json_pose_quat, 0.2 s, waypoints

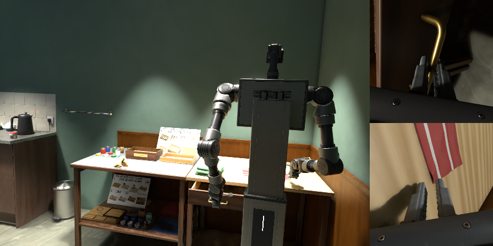R 468 -181 852, 76 16 -63, 64 2 77, 15. L 112 284 710, 77 5 -64, -64 -4 -77, 10. Base. Camera -1503 40 1423, 95 29 -12, 29 -96 3
{"right": {"position": [0.468, -0.181, 0.852], "rotation": [0.250, 0.605, 0.671, 0.348], "gripper": 0.015}, "left": {"position": [0.112, 0.284, 0.710], "rotation": [0.309, -0.661, 0.618, -0.292], "gripper": 0.010}, "base": [0.000, 0.000, 0.000]}

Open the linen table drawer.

{"left": {"position": [0.102, 0.283, 0.711], "rotation": [0.310, -0.659, 0.621, -0.289], "gripper": 0.006}}
